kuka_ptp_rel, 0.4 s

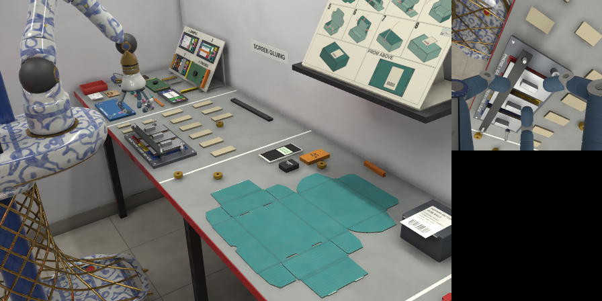R joints -65 38 -48 129 49 35 -21, 379 134 111, 0 -3 -100, 100 3 0, 47, tips 0 -32 132, 27 16 133, -27 16 133. Torso joints 559. Base. Camera -95 -1519 808, 39 79 -47, 87 -48 -7

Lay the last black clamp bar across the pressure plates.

PTP_REL {A1 -0.04, A2 -0.23, A3 -0.06, A4 0.27, A5 0.01, A6 -0.16, A7 -0.13}
GRIP(47.2)
SET_base({forward 47.5, left 67.2, turn_left 0.00})
